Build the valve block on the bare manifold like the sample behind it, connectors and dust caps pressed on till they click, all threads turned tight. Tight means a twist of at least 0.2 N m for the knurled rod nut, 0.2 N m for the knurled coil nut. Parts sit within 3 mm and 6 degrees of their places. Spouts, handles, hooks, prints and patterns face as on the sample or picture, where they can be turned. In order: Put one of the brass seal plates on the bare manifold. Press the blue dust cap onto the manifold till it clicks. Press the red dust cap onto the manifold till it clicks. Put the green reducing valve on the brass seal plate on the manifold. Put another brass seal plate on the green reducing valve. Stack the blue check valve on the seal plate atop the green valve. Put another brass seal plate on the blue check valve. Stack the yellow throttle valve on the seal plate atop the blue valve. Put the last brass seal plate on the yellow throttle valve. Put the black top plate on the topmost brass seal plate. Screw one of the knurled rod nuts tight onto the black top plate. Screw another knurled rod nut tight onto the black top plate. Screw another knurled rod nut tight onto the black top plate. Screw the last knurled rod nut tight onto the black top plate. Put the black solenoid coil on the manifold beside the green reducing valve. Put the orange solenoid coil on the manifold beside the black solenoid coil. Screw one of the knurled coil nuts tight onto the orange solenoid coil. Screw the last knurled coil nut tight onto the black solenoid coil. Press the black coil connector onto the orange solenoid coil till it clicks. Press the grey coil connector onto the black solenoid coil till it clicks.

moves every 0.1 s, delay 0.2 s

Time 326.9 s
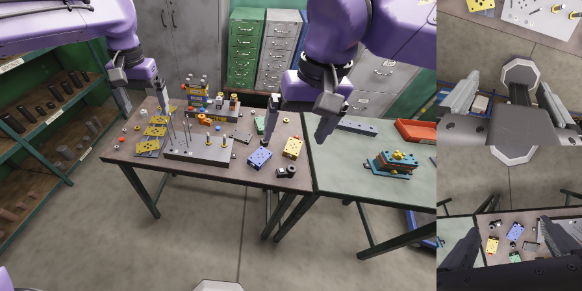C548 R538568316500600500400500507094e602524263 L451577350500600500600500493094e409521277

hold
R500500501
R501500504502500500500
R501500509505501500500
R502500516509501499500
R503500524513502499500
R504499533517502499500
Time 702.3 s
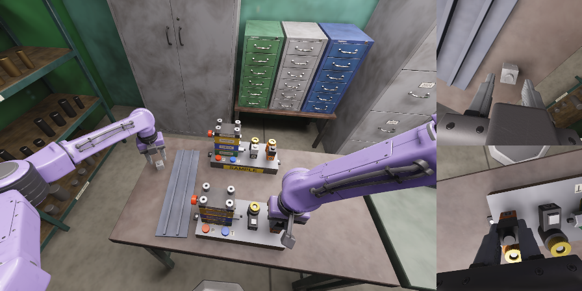C548 R545645299501600500401501514029e580518273 L435655368500600500407500463046e394585297

R501519501
hold
hold
hold
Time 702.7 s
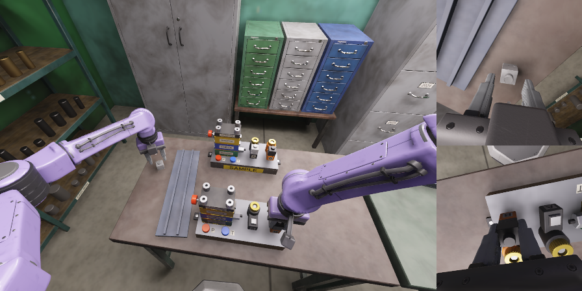C548 R545646300500600501401500514030e579519275 L435655368500600500407500463046e394585297

hold
R501509500
R501505500
R501502501
R501499501
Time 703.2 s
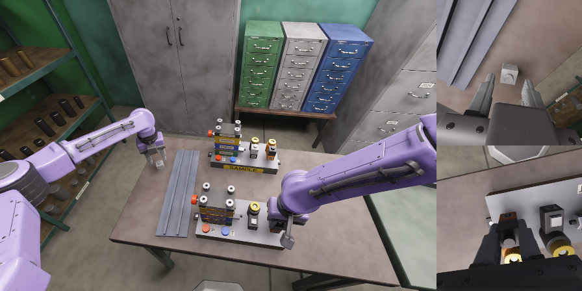C548 R545646299501600501401500514029e579519275 L435655368500600500407500463046e394585297

hold
hold
hold
hold
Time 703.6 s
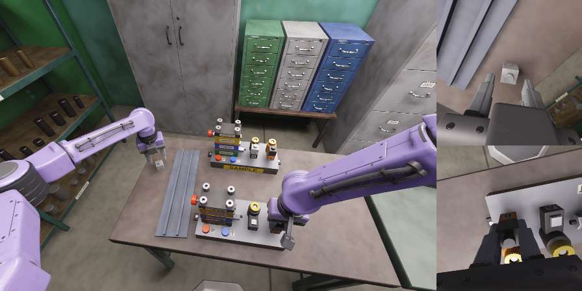C548 R545646299500600501401500514029e579518273 L435654368500600500407500463046e394584296

L500507500
L499513501
L499521501
L499524500
L500523500e504512501
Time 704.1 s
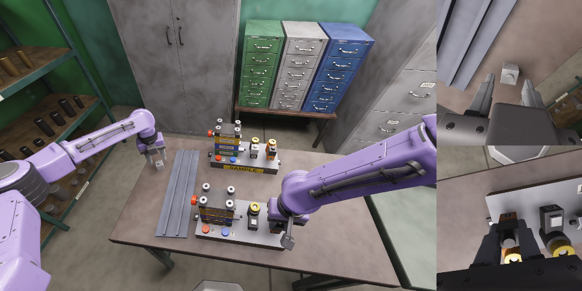C548 R545646299500600500401500514029e579519273 L435656368500600500407500463046e394585296

L500519500
L501513500
hold
hold
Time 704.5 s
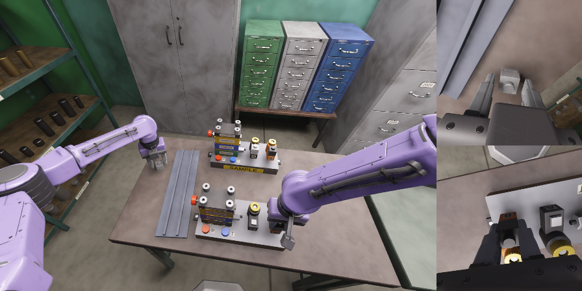C548 R545646299500600500401500514029e579519273 L435663368500600500407500463046e396588296

R501499501499501500510 L500501500500500500460
R501499501499501500508 L500500500500500500460
R500499500 L500500500500499500466
R500500499500500500500
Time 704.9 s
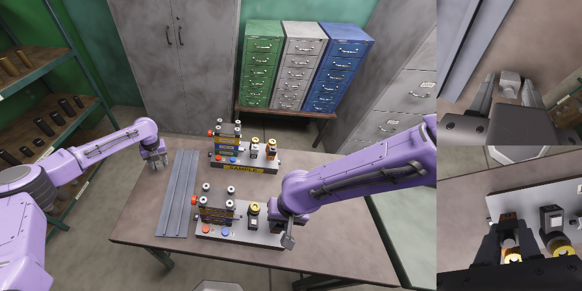C548 R545646299500600500401500514037e579519273 L435665368500600500407500463034e396589296

R499498499 L500498499
R500489500 L501489499
R501478500500499500500e518494482 L504477497500501500500
R511465499500494500500e535493468 L513462491500503500500
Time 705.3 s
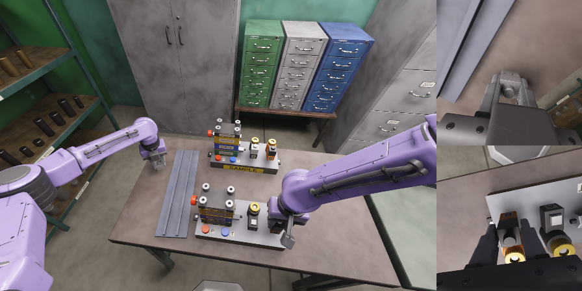C548 R545646299500600500401500515037e579519273 L434665368500600500407500463029e396589296

R522457498500489500523e548495456 L523451483500504500500
R534458498500483500500e556501451 L533446475500505500500
R543465497500479500500e557509450 L539445471499506500500
R547474497500476500500e554516452 L543448468499507500500
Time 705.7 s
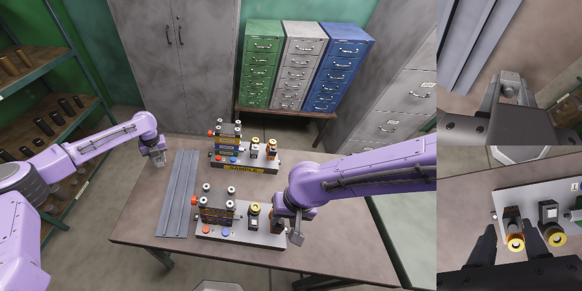C548 R548636298501600500400501510057e589516264 L438655365500600500406500465029e394584295

R548480497499475500500e553525454 L544452468499507500500
R543486496499477499500e564551459 L542458469499507500500
R539489496499479499500e574582465 L538464471499506500500
R537492497500481499500e572610469 L536468472499506500500
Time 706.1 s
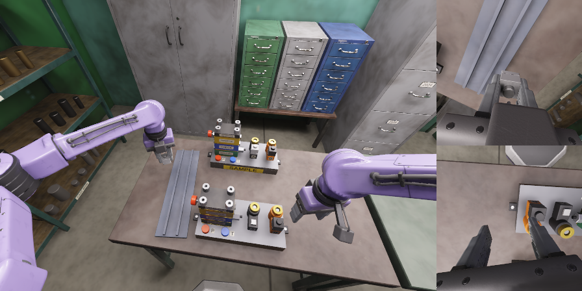C548 R562626298500600500401500485060e607521248 L451638356500600501404500471029e392578296

R539494499500481499500 L541467470499507500500
R541497499500481499500 L546465467500508500500
R536500499500483499500 L549464464500508500500e522480513
R528503499500487499500 L551465462500508500500e526480514
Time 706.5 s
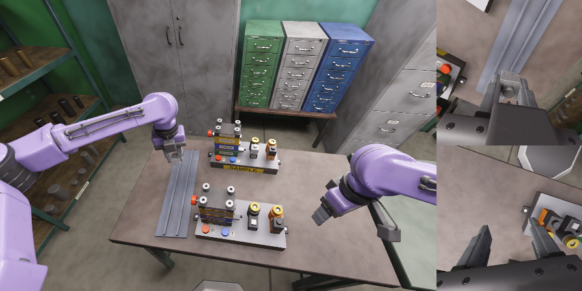C548 R574623297499600500407499463060e630551237 L463626347500600500402500478029e395572298

R517504499500492498500 L553467460499508500500
L554469459499509500500
L555473458499509500500
L556477458500509499500e542480513
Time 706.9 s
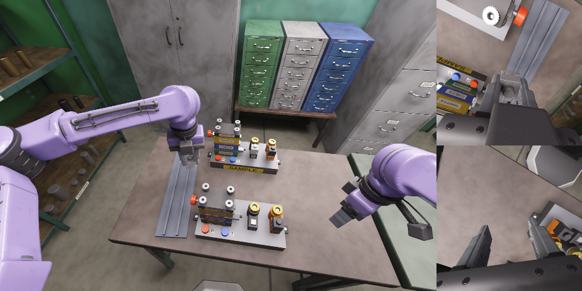C548 R583623297499600500414499448060e634582232 L480615335500600500401500487029e403565302

L558483457500509499500e545484512
L559489456500510499500e549487511
L558500457500510500500e552492510
L557512458500509500500e553500509
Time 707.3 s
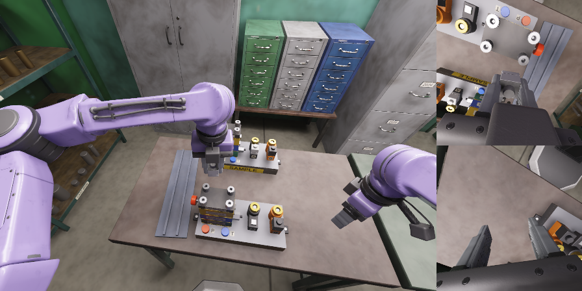C548 R584623297501600500415500447060e634582231 L498607322500600500400500497029e416557306

Re500499499 L552528462500508499500e550513509
L545542466500507499500
L534555475500506499500
L523563482e526539506
